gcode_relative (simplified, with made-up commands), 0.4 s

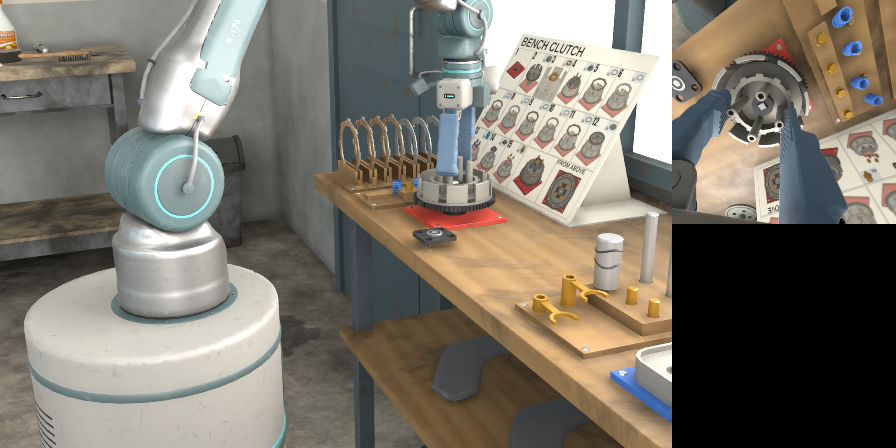R 572 63 79, 1 -1 -100, 83 56 1, 63. Base. Camera -291 -1059 437, 46 83 -31, 87 -49 -3

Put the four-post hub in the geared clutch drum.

G91 G1 X0.3 Y-0.3 Z-0.3 A0.0 B0.0 C0.0 S77.6
